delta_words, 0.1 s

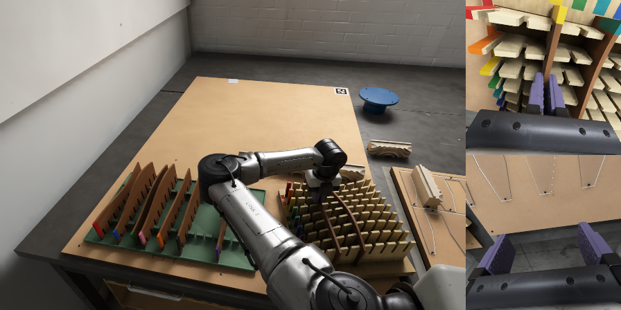R 803 536 359, 0 100 0, 98 0 -20, 94. L 269 658 579, 0 100 0, 100 0 5, 6. Camera 756, 0 64 77, 100 1 0

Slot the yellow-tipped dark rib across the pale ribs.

R right 0 L right 0 tipaway 0 open 15
